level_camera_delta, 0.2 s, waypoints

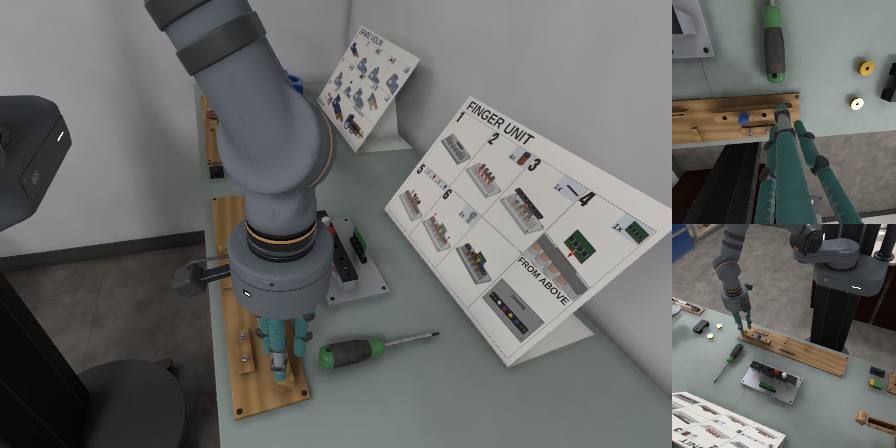R -34 422 254, -1 100 0, 85 1 -52, 32. Base. Camera 493, 5 62 78, 100 -8 0

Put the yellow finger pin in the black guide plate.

R500508499 B500500500
